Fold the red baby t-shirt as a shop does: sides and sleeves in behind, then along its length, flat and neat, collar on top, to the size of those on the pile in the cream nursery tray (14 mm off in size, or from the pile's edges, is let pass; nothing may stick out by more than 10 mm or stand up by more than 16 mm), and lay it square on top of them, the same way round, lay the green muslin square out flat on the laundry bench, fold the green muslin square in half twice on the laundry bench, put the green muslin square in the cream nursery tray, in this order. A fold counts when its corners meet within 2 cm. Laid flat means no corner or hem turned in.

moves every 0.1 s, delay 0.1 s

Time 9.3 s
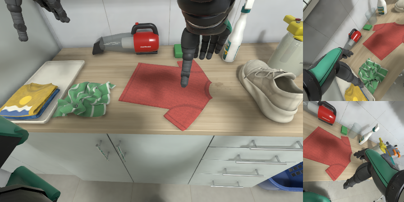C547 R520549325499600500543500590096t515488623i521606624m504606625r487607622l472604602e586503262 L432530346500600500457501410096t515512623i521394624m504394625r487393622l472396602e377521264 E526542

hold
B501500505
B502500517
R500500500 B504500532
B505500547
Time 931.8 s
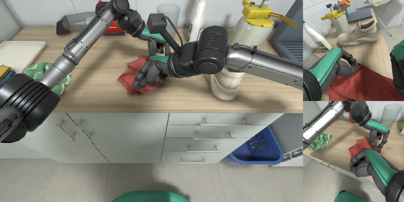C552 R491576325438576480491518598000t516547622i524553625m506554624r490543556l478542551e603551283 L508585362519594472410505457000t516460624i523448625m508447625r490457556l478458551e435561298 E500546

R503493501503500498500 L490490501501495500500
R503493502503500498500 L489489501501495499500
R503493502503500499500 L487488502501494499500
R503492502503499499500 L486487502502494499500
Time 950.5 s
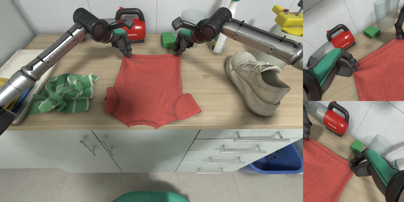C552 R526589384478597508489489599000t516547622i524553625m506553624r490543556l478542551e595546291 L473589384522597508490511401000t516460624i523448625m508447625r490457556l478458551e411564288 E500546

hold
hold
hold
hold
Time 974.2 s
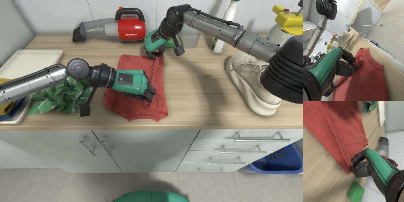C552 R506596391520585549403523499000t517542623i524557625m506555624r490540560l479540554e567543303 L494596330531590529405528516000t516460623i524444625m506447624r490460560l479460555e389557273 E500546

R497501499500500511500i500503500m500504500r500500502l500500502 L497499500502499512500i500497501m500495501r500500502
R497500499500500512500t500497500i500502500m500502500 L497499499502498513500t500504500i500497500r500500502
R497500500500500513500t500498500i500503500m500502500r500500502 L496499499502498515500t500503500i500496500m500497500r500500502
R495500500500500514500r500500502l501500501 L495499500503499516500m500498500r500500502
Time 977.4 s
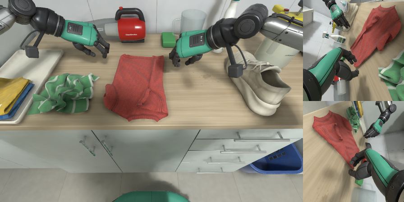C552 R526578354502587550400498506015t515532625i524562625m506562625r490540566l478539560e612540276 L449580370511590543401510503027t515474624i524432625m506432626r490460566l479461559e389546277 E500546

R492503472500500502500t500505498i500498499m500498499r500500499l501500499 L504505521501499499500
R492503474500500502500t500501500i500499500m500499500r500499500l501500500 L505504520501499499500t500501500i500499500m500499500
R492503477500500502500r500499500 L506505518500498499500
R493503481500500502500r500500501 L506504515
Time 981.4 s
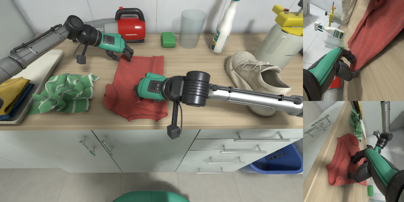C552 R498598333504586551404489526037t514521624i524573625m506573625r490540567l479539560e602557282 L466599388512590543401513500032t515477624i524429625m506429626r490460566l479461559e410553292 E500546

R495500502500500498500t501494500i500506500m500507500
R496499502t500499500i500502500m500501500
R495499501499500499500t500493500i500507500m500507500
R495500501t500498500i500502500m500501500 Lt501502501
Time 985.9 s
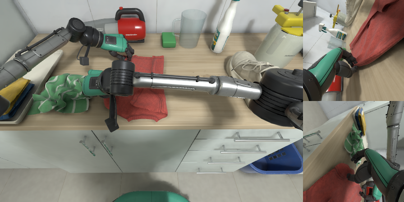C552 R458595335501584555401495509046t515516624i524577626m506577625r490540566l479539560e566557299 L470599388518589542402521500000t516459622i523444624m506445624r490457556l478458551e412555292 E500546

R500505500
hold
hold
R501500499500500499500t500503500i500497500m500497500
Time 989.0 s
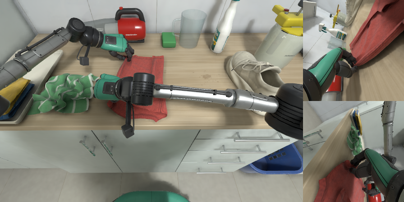C552 R464598334491582556402483509000t515540624i524552625m506554624r490540559l479540553e576562294 L470599388518589542402521500000t516459622i523444624m506445624r490457556l478458551e412555292 E500546

Rr500501498l500501498
Rr499501498
R500498500i496490496l500501499 L501498499500500502500
R500497500499500499500r499501499 L501497499500500503500
R500496500499499498500r500502499 L501496500500501504500
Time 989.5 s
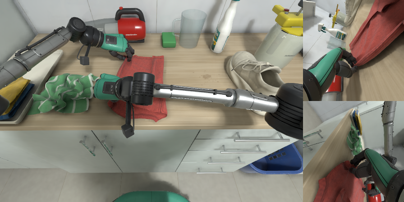C552 R464598334491582556402483509000t515540624i524552625m506554624r490542556l478541551e576562294 L470598388517589542402519500000t516459622i523444624m506445624r490457556l478458551e412555292 E500546

R501495500499499498500 L501496501500501504500
R501495500500499498500t503519492 L501496501500501504500
R501494500500499497500 L501496500499501505500
R501494499499499497500e498489505 L502496500499501505500
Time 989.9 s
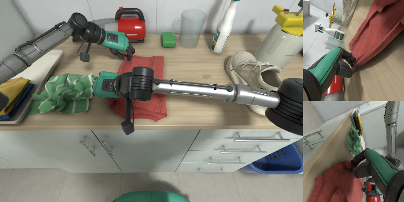C552 R464596334493583555401486507000t515540624i523552625m506554624r490543556l478542551e575560295 L470597389512590542401513501000t516460622i523444624m506445624r490457556l478458551e412553294 E500546

R502494500499499497500 L503496500500501505500
R502495500499499498500 L503495500500501506500
R503494500499499499500 L503495500500501506500
R505493500498498500500 L504496500501500506500
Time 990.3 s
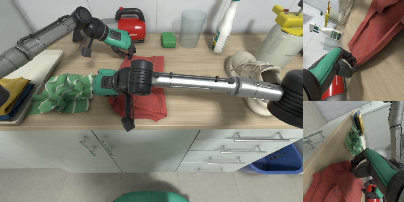C552 R465594334495584554401490506000t515540624i523553625m506554624r490543556l478542551e575556297 L471595389505591541400504503000t516460622i523444624m506445624r490457556l478458551e414550295 E500546

R507493500498497501500 L505496500501499506500
R509493500498497502500 L505496500501499505500
R511494499498497502500 L506496500502500505500
R512495500498497502500 L507497500502500506500
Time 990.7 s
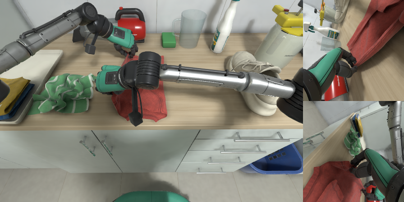C552 R468591334491586551401488502000t515540624i523553625m506554624r490543556l478542551e579554297 L473594389497590543400496502000t516460622i523444624m506445624r490457556l478458551e415547296 E500546

R512497500497497502500 L506498501501499506500
R512498499497497503500 L506499501501499506500
R512500499497497504500 L506500501502500506500
R512501499497496503500 L506500500502500506500e505492504
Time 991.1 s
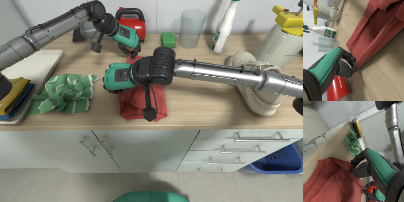C552 R473590334485587547401485498000t515540624i523553625m506554624r490543556l478542551e585552295 L475593389488589544401487501000t516459622i523444624m506445624r490457556l478458551e417545298 E500546

R511501499497496503500 L506500501502499506500
R511501499497497503500 L506501501501499506500
R510502499497497503500 L506501500501500506500
R510502500497497503500 L506501500501500506500
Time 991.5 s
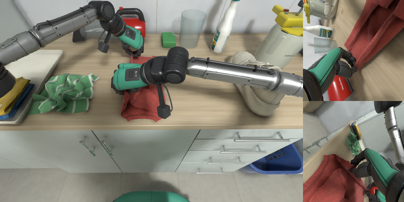C552 R478590333479588543402480494000t515540624i523553625m506554624r490543556l478542551e591551292 L478594390480586546403478500000t516459622i523444624m506445624r490457556l478458551e420542300 E500546

R509502500497498503500 L505501500501499505500
R508503499498498503500 L504502501501499505500
R507503499498498503500 L504502501501499504500
R507504499498498503500 L504502500501499504500
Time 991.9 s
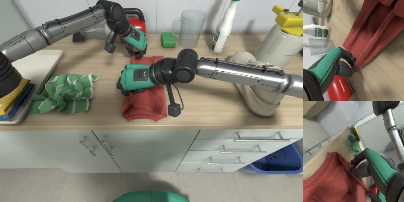C552 R481592333473588539404475491000t515540624i523553625m506554624r490543556l478542551e596551289 L479594390473584547405470498000t516459622i523444624m506445624r490457556l478458551e424541301 E500546

R506504500498498503500 L504502500500499504500
R506504500498498502500 L503502500500500503500
R505503500499498502500 L503502500501500503500
R504503499499499502500 L502502500501499503500
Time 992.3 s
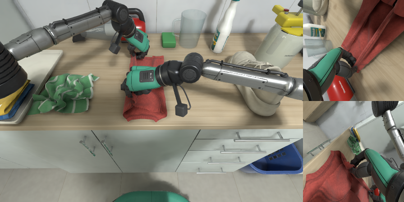C552 R484593333469588535405471489000t515540624i523553625m506554624r490543556l478542551e598552287 L480595390468582547406465497000t516459622i523444624m506445624r490457556l478458551e426541302 E500546

R503503499499499501500 L502502500
L501501500500500501500
hold
R500500499
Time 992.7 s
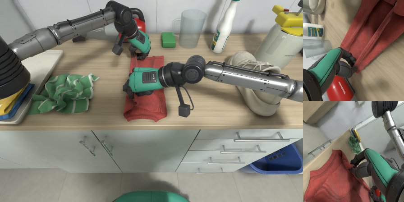C552 R485594333467588534406469488000t515540624i523553625m506554624r490543556l478542551e599553286 L481596390465581547407463497000t516459622i523444624m506445624r490457556l478458551e428541302 E500546

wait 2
R498500500
R497500499 L499500500
R495500499
R494500499e496497504 L498500500
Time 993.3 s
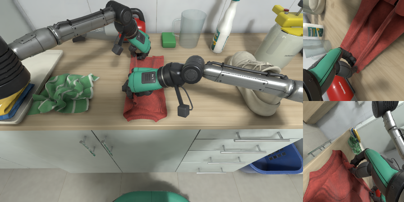C552 R484595332467588534406469488000t515540624i523553625m506554624r490543556l478542551e599553286 L481596390465581547407463497000t516459622i523444624m506445624r490457556l478458551e428540302 E500546

R494500499
R494499499 L499500501
R494500499 L499500501
R494500500 L499500500
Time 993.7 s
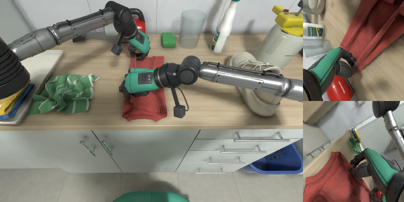C552 R482595332467588534406469488000t515540624i523553625m506554624r490543556l478542551e597553288 L480596391465581547407463496000t516459622i523444624m506445624r490457556l478458551e428541302 E500546

R495500499 L498500500
R496500499
hold
hold
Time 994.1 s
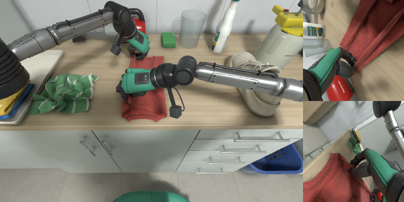C552 R479595332467588534406469488000t515540624i523553625m506554624r490543556l478542551e595553289 L480596391466581547407463497000t516459622i523444624m506445624r490457556l478458551e427541302 E500546

R500499499
hold
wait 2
R501500500500500498500t503517493i498490496m499493497r500499501 L501500500500500495500
R502500500500500496500t502509497i500496498m500497499r500499502l501499503 L501500500500500491500
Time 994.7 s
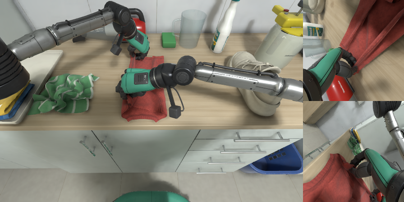C552 R479595332467588534406470488000t515540624i523553625m506554624r490543556l478542551e595553289 L480596391466581547407463497000t516459622i523444624m506445624r490457556l478458551e427541302 E500546

R502500499500500495500t501500500i500502500m500502501r500499505l501497505 L501501499500500489500t500495499i500502500
R503499499501500494500t501496501i500505500m501504501r500498506l500498504 L502500499501501488500t500497500
R503499499501500493500t500495501i500506500m500505501r500499504 L502500500501501488500t500499500i500501500m500501500r500501502l500501501
R503500499501500493500m500504501l500500502 L502500500500500489500t499504501i500498500m500497501r500501504l501502506
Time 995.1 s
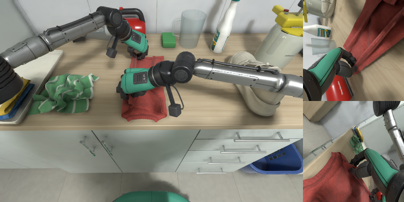C552 R481595332475590535403477488004t515537624i523556625m506556625r490541561l478539556e594551290 L481597391481585548402480497000t516459623i524444625m506445624r490457556l478458551e423544300 E500546

R504500500501500492500t500496500i500504500m500503500r500500502 L503500500500500489500t499507501i500496500m500495501r500502507l501502505
R504499501501500489500t500498500i500502500 L503500500500500488500t499508502i500496501l500501504
R504498500502498487500t500497500i500503500m500503500r500500502l501500502 L503500500500500488500t500507501i500495501m500495501
R504498500502497485500i500502500m500502500r500500502 L504500499500500487500r500500502l500500502
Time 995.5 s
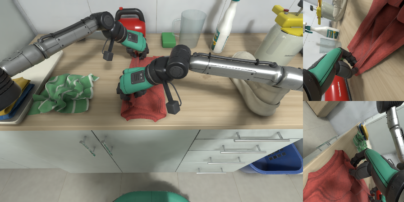C552 R483595332488592536401492487012t515533625i524561625m506560625r490541564l478539557e592548292 L483597391496588548400497497011t515466624i524440625m506440625r490459563l478461556e420549298 E500546

R504498500502497485500t500495500i500504500m500505500 L504499500501500487500t500505500i500495500m500495500r500500502e494509495
R504498500502497486500l500500501 L504498500501500489500r500500502e495508496
R503495500502498491500r500499501e492487507 L503495500500500493500l500500502e497504498
R501492500i500501500 L502492499r500501501
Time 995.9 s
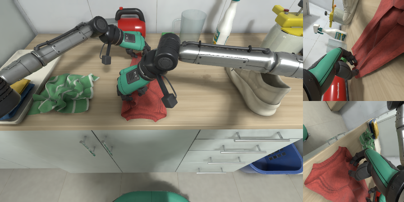C552 R485594332505592539402513482021t515529625i524564625m506565625r490541565l479539559e587542296 L485596391511586549401514497021t515471624i524435625m506435625r490459565l478461558e417553296 E500546

R500489500 L500489500
R500488500 L500489500
R500488500 L500488500
R500489500 L500488500
